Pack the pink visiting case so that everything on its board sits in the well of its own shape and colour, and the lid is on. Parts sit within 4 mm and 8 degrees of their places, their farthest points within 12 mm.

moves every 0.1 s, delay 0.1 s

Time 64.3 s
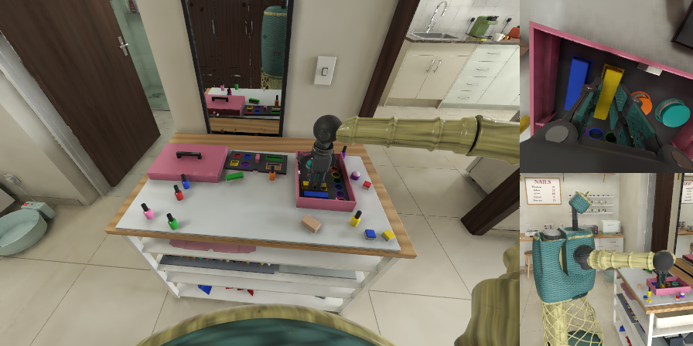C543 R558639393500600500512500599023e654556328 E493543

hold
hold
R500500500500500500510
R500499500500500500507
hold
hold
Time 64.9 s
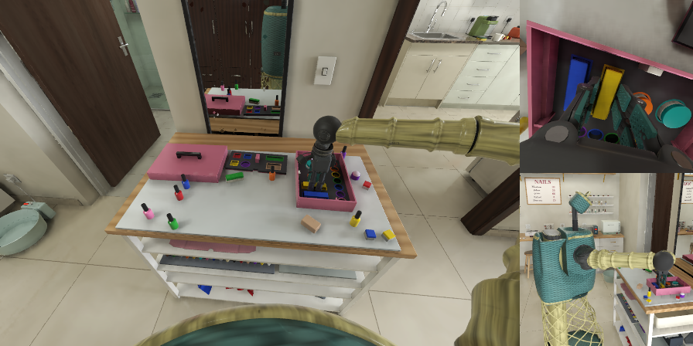C543 R558639393500600500512500599032e654556328 E493543

hold
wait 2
R499494499
R497487498500499500500
R490477496500497500500
R480470493500493500516
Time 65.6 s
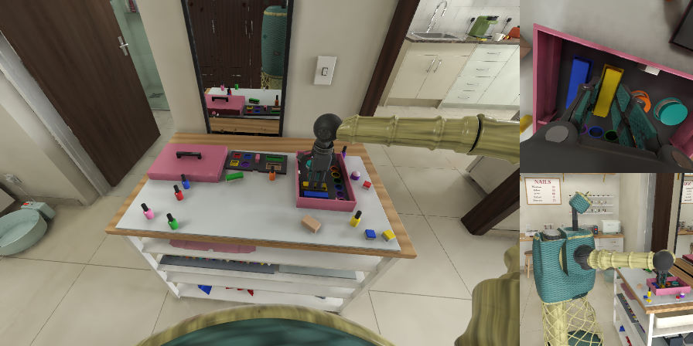C543 R557637393500600500511500599030e654555327 E493543

R467469490500488500500e485487513
R457474486500485500500e479488519
R451482483500483500500e473487523
R449488482500482500500e469488525
R448492482500481500500e465491527
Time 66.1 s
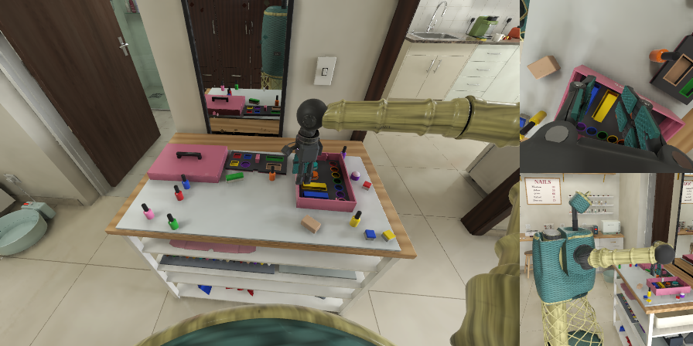C543 R539623387500600500489500599046e645548335 E493543

R448496482499481500500
R447498482499481501500
R447499482500481501500
R448500482500481500500e458496525
R447500482500481500500e457498524
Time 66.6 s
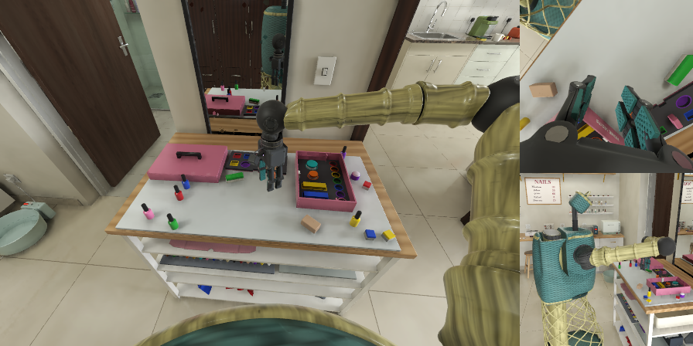C543 R510621378500600500455500589046e625542350 E493543

R447500482500481501500e454499522
R448500482500481501500e453498520
R448500482500481501500e451500519
R448500482500482501500
R447500482500481500500
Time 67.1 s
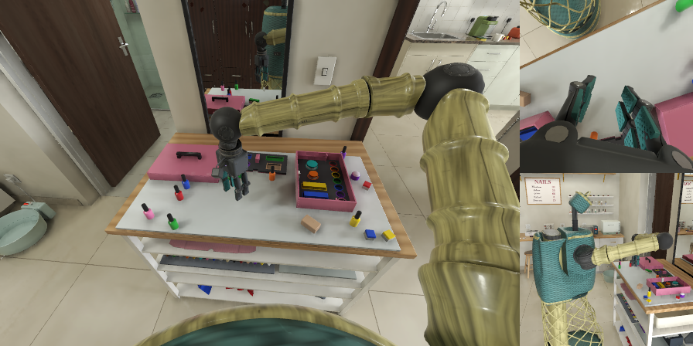C543 R482621368500600500426500567046e599541362 E493543

R448500482500481500500
R448500482500481501500
R448500482500482501500e449505508
R449500482500482501500e449507506
R451500483500482500500e451506504
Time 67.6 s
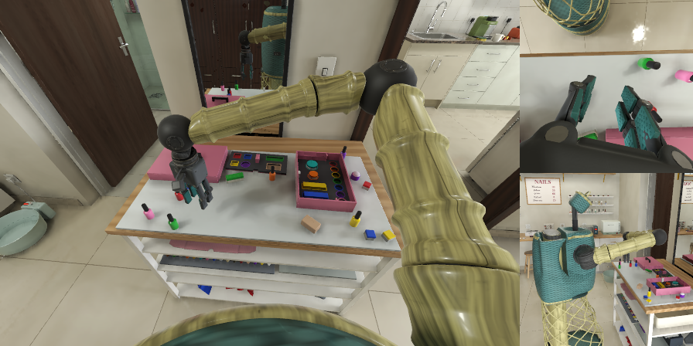C543 R456621360500600500408500540046e570542369 E493543

R458501486500485501500
R467503489500488501500
R480506493500492501500
R490506496
R497504499500499500500
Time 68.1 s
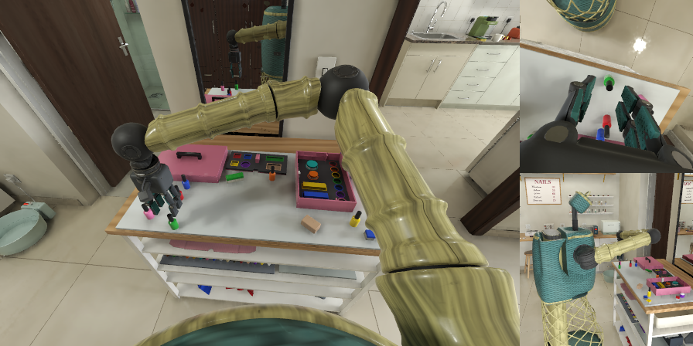C543 R433622352500600500401500512046e550545370 E493543

R499501500
R500500500
hold
hold
hold
hold
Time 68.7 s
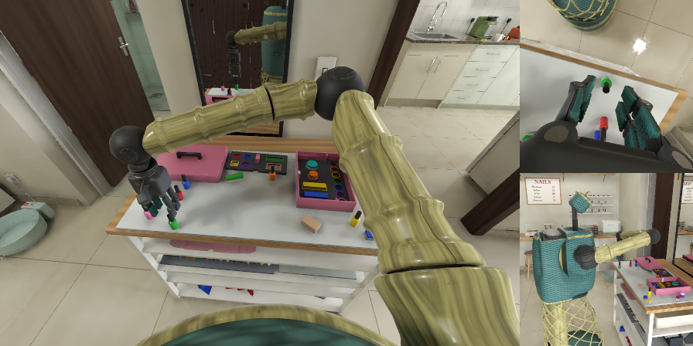C543 R432623352500600500401500512046e548545370 E493543

R501500500
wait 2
R500500500
hold
R500502500
R500505500
R499510499
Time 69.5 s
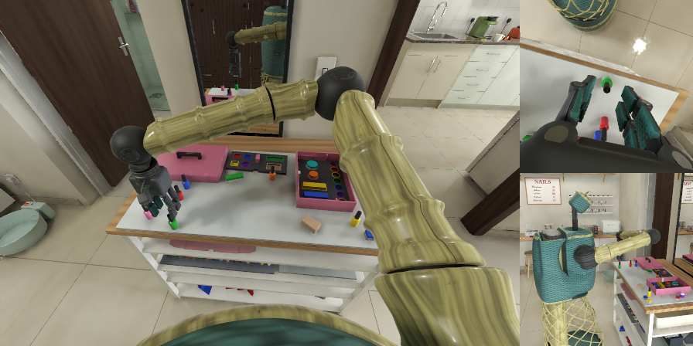C543 R432624352500600500401500512046e549545370 E493543

R499515499
R500516499
R500513499
R500509500
R500506500
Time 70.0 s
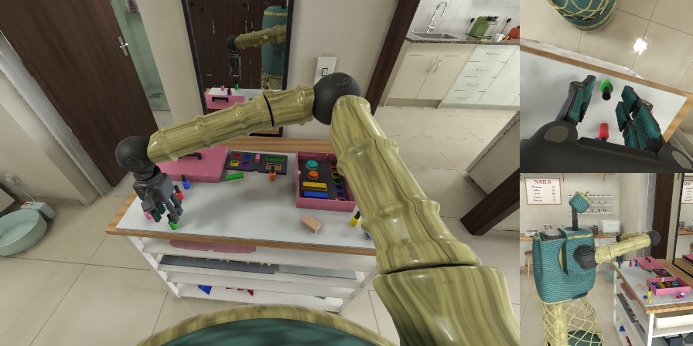C543 R432631352500600500401500512046e548549371 E493543

R500503500
hold
R500500500500500500461
hold
hold
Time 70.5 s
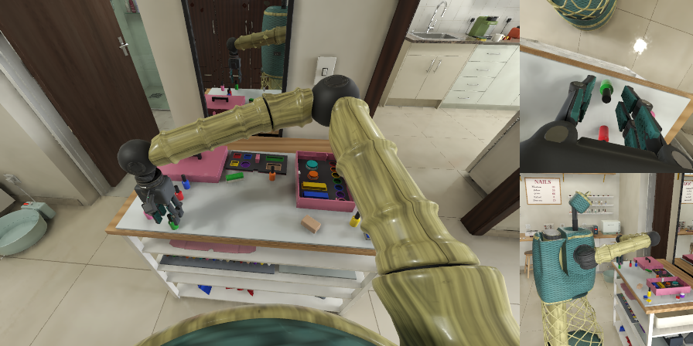C543 R432632352500600500401500512043e547550371 E493543

hold
hold
hold
R500500499500500500497
hold
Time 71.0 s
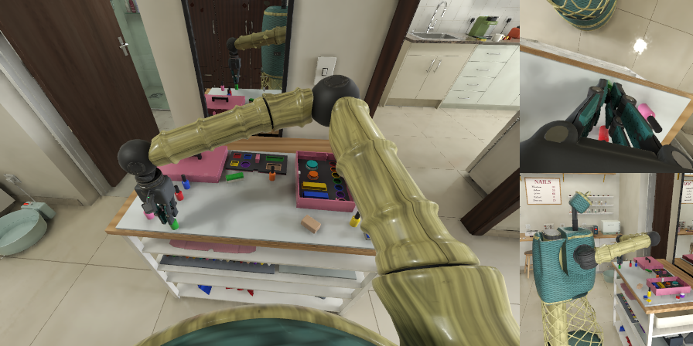C543 R432632352500600500401500512009e547550371 E493543

hold
hold
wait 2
R500494500
R502487501
R508478503
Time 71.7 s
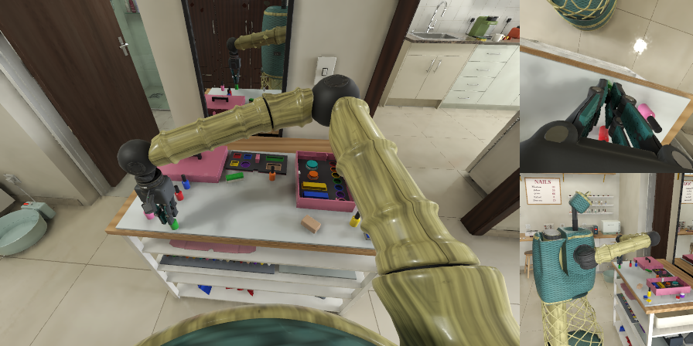C543 R432632352500600500401500512009e548549371 E493543

R517471506
R530470510
R540473513
R547481516e552496497
R549487517e553498495
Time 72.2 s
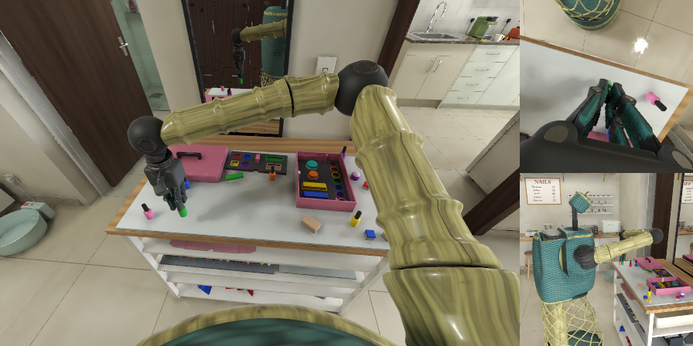C543 R442619355500600500401500512009e562541369 E493543

R551492517e554499493
R551493517
R551496517
R551499517
R551500518
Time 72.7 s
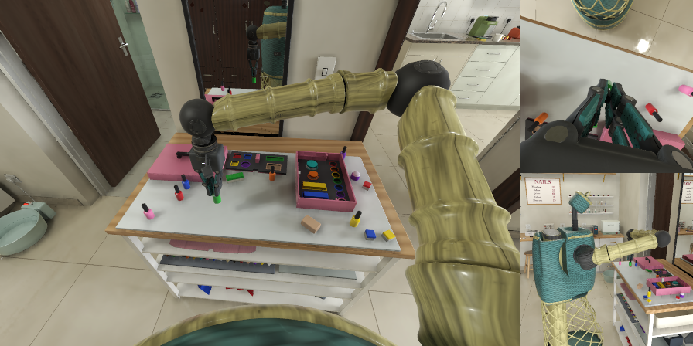C543 R469613364500600500401500511009e591541365 E493543

R551500518e551507483
R551500517500500500500e549509481
R550500517e546509480
R550499517e544507478
R550499517e541507477
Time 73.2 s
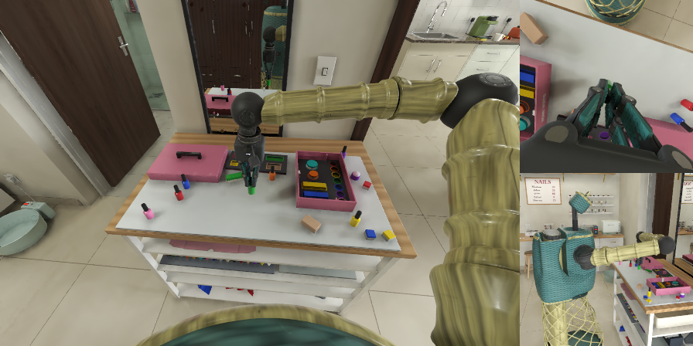C543 R497613373499600500401499512009e618545354 E493543

R551499517e541508475
R551500518
R551500517
R550499517
R550499517
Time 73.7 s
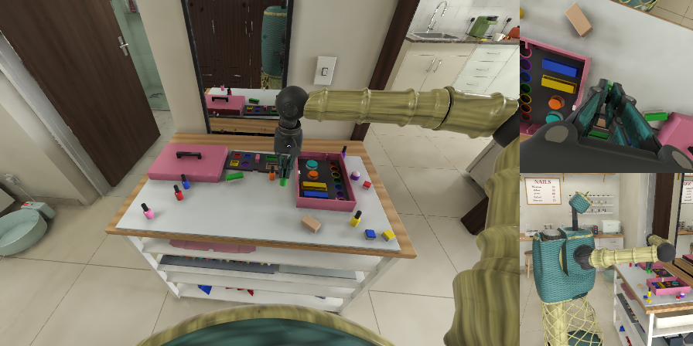C543 R528613383499600500401499512009e640549340 E493543

R550500517e530512474
R551500517
R551501518
R550501518
R549504517
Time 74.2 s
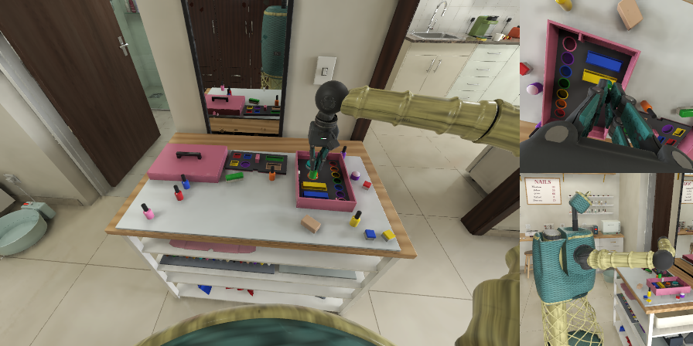C543 R556613392499600500401499512009e656554325 E493543

R547510516
R543515515
R532520511
R520521507e507513493
R510517503e503509497
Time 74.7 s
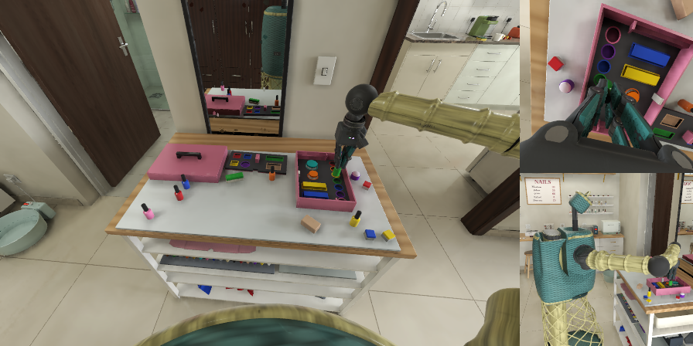C543 R580620400500600500401500512009e664559315 E493543

R503512501e501504499
R499505500500500500500
hold
hold
hold
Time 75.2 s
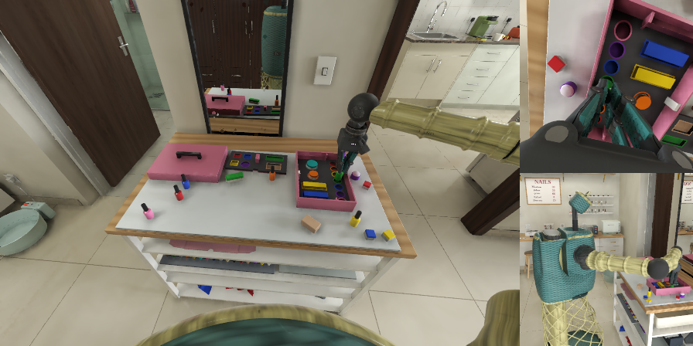C543 R583625401500600500401500512009e665561314 E493543

R500500500
R500501499
R500503499
R500504499
R500505499
R500505499
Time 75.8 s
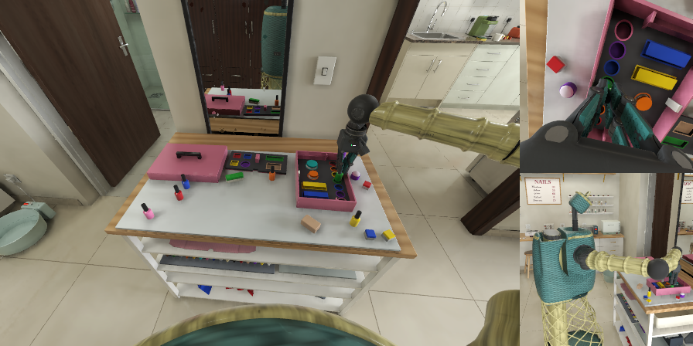C543 R584627401500600500401500512009e666562314 E493543

R499505499
R499505499
R499505500
R500505500
R500505500
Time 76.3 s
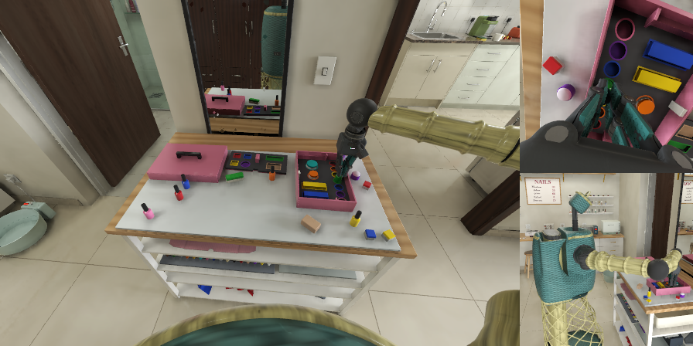C543 R584629400500600500401500512009e666562314 E493543

R499504500
hold
hold
R500501500500500500511
R500500500
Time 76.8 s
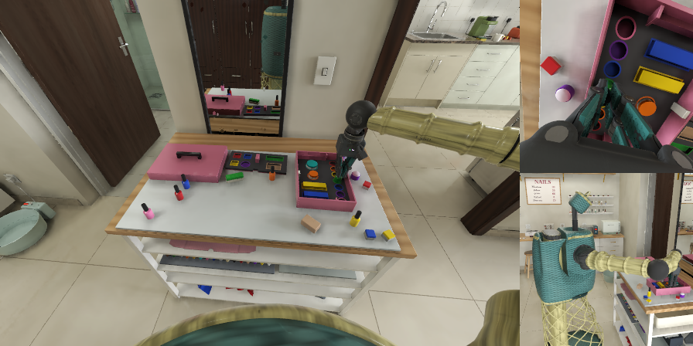C543 R584631401500600500401500512009e666563314 E493543

hold
hold
hold
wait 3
R499499499
R498499499
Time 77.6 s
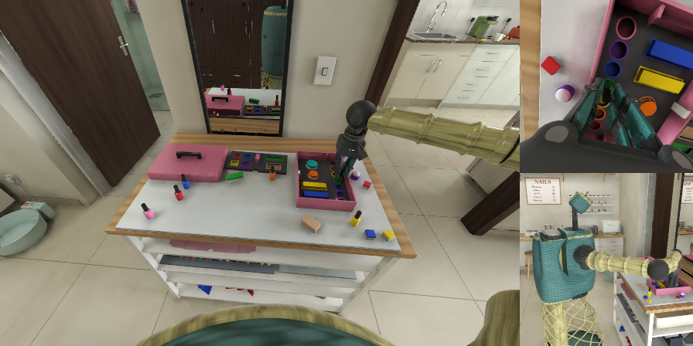C543 R584631401500600500401500512020e666563314 E493543

hold
hold
hold
R500494499
R499488500
R495482500
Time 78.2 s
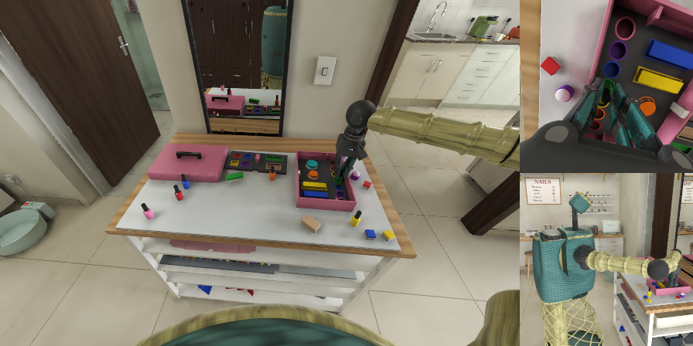C543 R584630400500600500401500512020e666562314 E493543

R489479501500500500526
R475482502
R461489504e481493525
R451495505e474493532
R448499506e471494534
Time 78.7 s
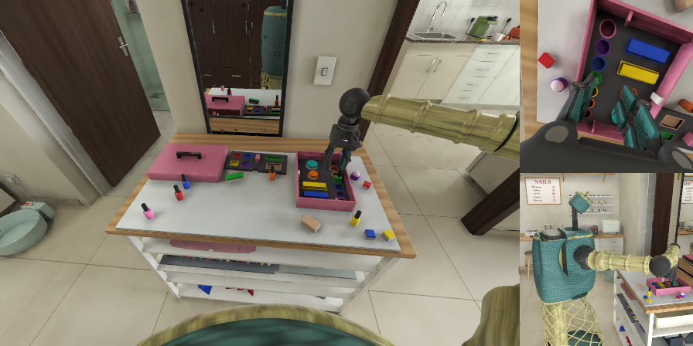C543 R573621402500600500401500512046e661559320 E493543

R447499505e468493534
R447499505e467494533
R447500505e465494532
R447500505e465495530
R449500505e463496529
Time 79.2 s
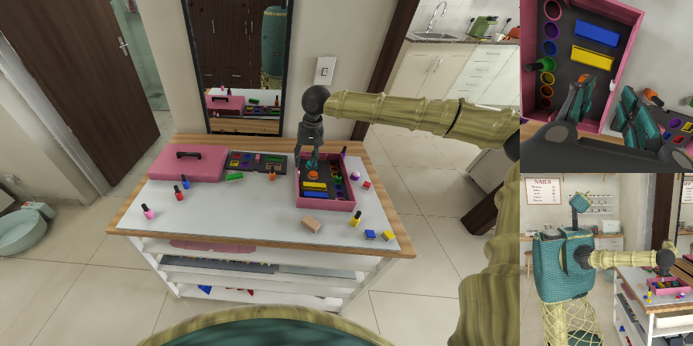C543 R545621405500600500401500512046e644555338 E493543

R452500505e465498526
R459501504
R468503503
R480505502
R490506501
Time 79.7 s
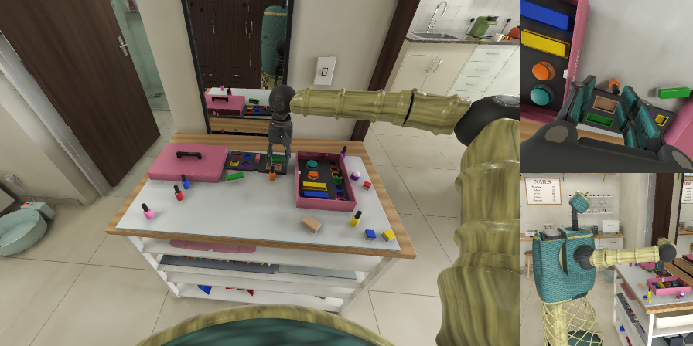C543 R522622408500600500401500512046e626553351 E493543

R497504500
hold
hold
hold
R498503500
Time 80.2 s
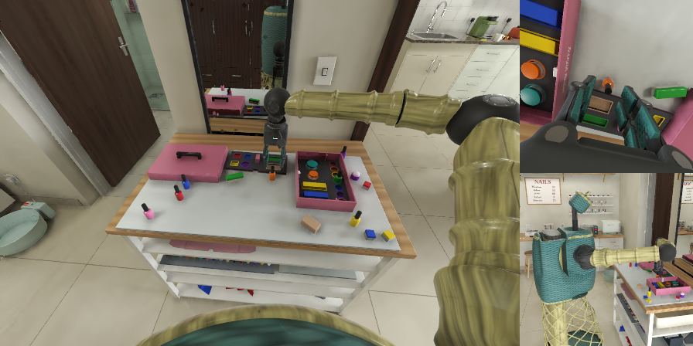C543 R519623408500600500401500512046e624554353 E493543

R497507500
R497512500
R497515500
R499514500
R500511500
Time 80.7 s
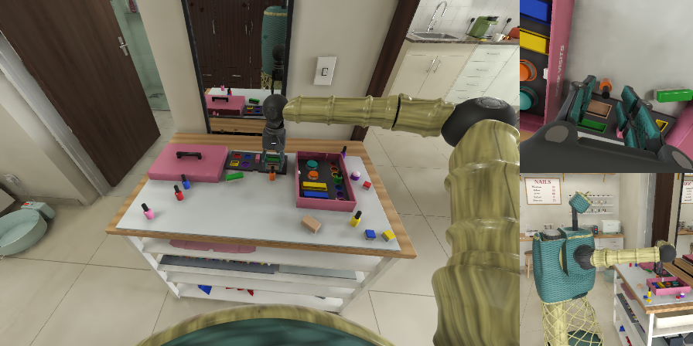C543 R518629408500600500401500512046e623556354 E493543

R500507500
R499505500
hold
hold
R500499499500500500461
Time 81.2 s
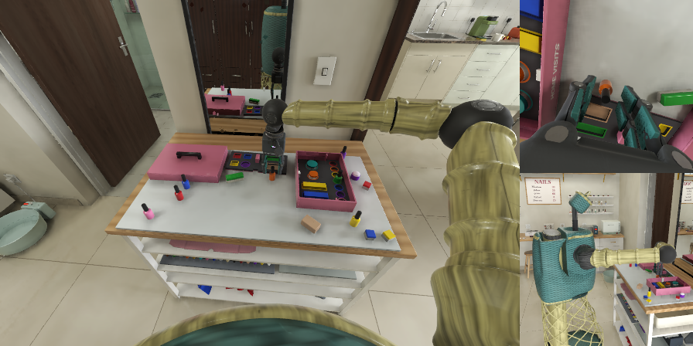C543 R518632409500600500401500512046e623557354 E493543

hold
hold
hold
hold
hold
